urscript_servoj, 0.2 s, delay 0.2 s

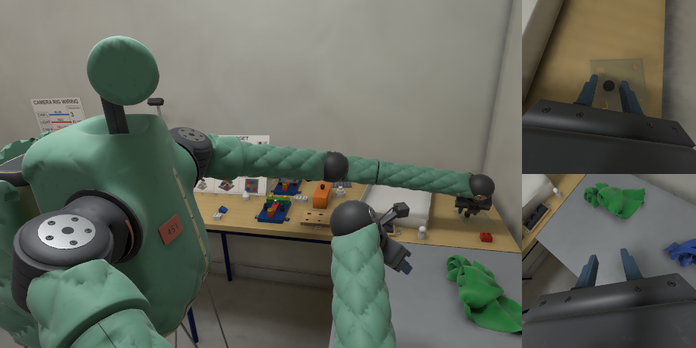R joints 65 33 -69 131 -133 80 47, 632 70 253, 48 45 -75, 69 -73 0, 41. L joints 65 41 -65 47 -147 80 89, 994 711 35, 11 61 -79, 98 -18 0, 41. Torso joints 704. Base. Camera 507 -613 767, -22 89 -39, 98 20 -9
servoj([1.1350, 0.5681, -1.2081, 2.2863, -2.3194, 1.3957, 0.8164]) # right
rq_move(160) # right
servoj([1.1349, 0.7166, -1.1409, 0.8172, -2.5705, 1.3879, 1.5556]) # left
rq_move(161) # left
set_torso([0.704])
set_base([0.000, 0.000, 0.0000])

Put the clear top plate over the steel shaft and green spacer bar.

servoj([1.1326, 0.7158, -1.1412, 0.8137, -2.5707, 1.3828, 1.5550]) # left
set_base([0.000, 0.000, -0.0005])
